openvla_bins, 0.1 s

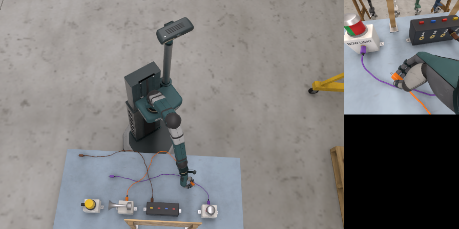R 136 493 2226, 59 33 74, -52 85 3, 12, tips 15 29 124, 24 58 125, 6 54 125. Base. Camera 3116, 5 -41 -91

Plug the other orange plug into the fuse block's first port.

117 131 126 131 137 138 0 128 128 128 128 128 128 128 128 128 128 128 128
